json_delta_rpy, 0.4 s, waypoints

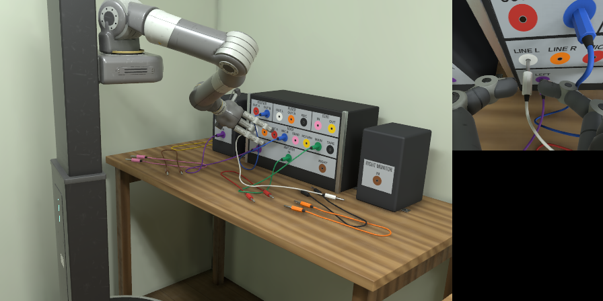R 582 111 166, 81 25 -53, 21 -97 -14, 25, tips 0 -25 157, 30 124 157, 0 23 160, -30 124 157. Camera -419 -1528 599, 47 84 -27, 88 -48 3

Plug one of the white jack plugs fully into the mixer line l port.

{"arm": {"position": {"x": 0.6, "y": 0.4, "z": -5.1}, "rotation": {"roll": -0.3, "pitch": 0.3, "yaw": -0.1}, "grip": 0.17, "thumb": {"thumb_x": 0.0, "thumb_y": -0.3, "thumb_z": 0.1}, "index": {"index_x": 0.0, "index_y": 0.3, "index_z": -0.3}, "middle": {"middle_x": 0.0, "middle_y": -0.4, "middle_z": -0.1}, "ring": {"ring_x": 0.0, "ring_y": 0.3, "ring_z": -0.3}}}
